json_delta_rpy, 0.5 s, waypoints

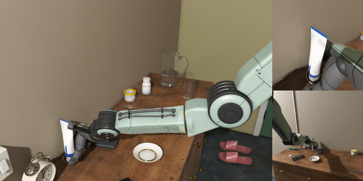R 808 84 30, 41 29 -87, 57 -82 0, 49, tips 21 9 149, 20 101 149, 8 53 90, -13 48 80. Camera 309 627 612, 37 -83 -42, -91 -41 0

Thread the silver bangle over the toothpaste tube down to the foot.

{"arm": {"position": {"x": -39.0, "y": -27.2, "z": 52.5}, "rotation": {"roll": -0.5, "pitch": 0.9, "yaw": -0.1}, "grip": 0.45, "thumb": {"thumb_x": -2.6, "thumb_y": -0.8, "thumb_z": 0.2}, "index": {"index_x": -0.4, "index_y": 3.5, "index_z": 0.5}, "middle": {"middle_x": 0.0, "middle_y": 0.0, "middle_z": 0.1}, "ring": {"ring_x": 0.0, "ring_y": 0.0, "ring_z": 0.1}}}
